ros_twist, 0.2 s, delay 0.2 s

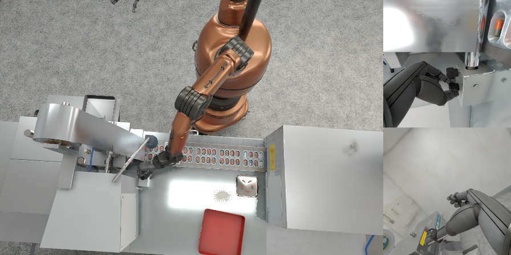R 482 63 474, 47 88 -2, 88 -47 1, 81, tips 13 -10 103, 18 89 104, 3 90 105, -11 90 102. L 406 677 70, 22 67 -71, -97 11 -19, 6, tips 13 -26 104, 13 -52 105, 5 -37 53, -9 -35 48. Camera 194 743 1275, 0 -26 -97, -100 -6 2

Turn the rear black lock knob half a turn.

right_twist: {linear: {x: 0.000, y: 0.000, z: 0.000}, angular: {x: 0.00, y: 0.00, z: 0.00}}
right_gripper: {position: 0.081}
right_thumb: {thumb_x: 0.000, thumb_y: 0.000, thumb_z: 0.000}
right_index: {index_x: 0.000, index_y: 0.000, index_z: 0.000}
right_middle: {middle_x: 0.000, middle_y: 0.000, middle_z: 0.000}
right_ring: {ring_x: 0.000, ring_y: 0.000, ring_z: 0.000}
left_twist: {linear: {x: 0.002, y: -0.001, z: 0.000}, angular: {x: -0.01, y: -0.03, z: 0.38}}
left_gripper: {position: 0.000}
left_thumb: {thumb_x: 0.000, thumb_y: 0.000, thumb_z: 0.000}
left_index: {index_x: 0.000, index_y: 0.000, index_z: 0.000}
left_middle: {middle_x: 0.000, middle_y: 0.000, middle_z: 0.000}
left_ring: {ring_x: 0.000, ring_y: 0.000, ring_z: 0.000}
